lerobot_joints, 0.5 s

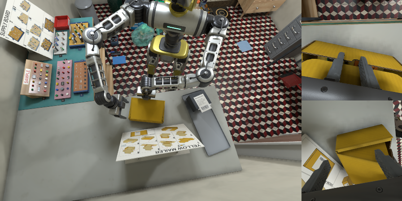R joints 96 33 -114 65 127 -67 -77, 549 -176 133, -5 37 -93, -99 -13 1, 90. L joints 83 -1 -99 76 85 -80 85, 425 -74 84, 1 0 -100, -12 99 0, 31. Torso joints 472. Base. Camera 722 1 935, -32 -5 -95, -23 97 3
{"right_j1.pos": 96.0, "right_j2.pos": 33.2, "right_j3.pos": -114.4, "right_j4.pos": 65.0, "right_j5.pos": 126.6, "right_j6.pos": -66.9, "right_j7.pos": -76.6, "right_grip.pos": 82, "left_j1.pos": 82.8, "left_j2.pos": -0.8, "left_j3.pos": -99.0, "left_j4.pos": 75.9, "left_j5.pos": 84.8, "left_j6.pos": -79.6, "left_j7.pos": 84.9, "left_grip.pos": 28, "t1.pos": 472.4, "forward.pos": 0.0, "left.pos": 0.0, "turn_left.pos": 0.0}

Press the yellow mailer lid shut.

{"right_j1.pos": 94.3, "right_j2.pos": 28.0, "right_j3.pos": -112.7, "right_j4.pos": 62.3, "right_j5.pos": 125.6, "right_j6.pos": -66.2, "right_j7.pos": -73.5, "right_grip.pos": 82, "left_j1.pos": 82.3, "left_j2.pos": -0.9, "left_j3.pos": -99.3, "left_j4.pos": 75.1, "left_j5.pos": 84.6, "left_j6.pos": -79.2, "left_j7.pos": 84.1, "left_grip.pos": 28, "t1.pos": 471.9, "forward.pos": 0.0, "left.pos": 0.0, "turn_left.pos": 0.0}
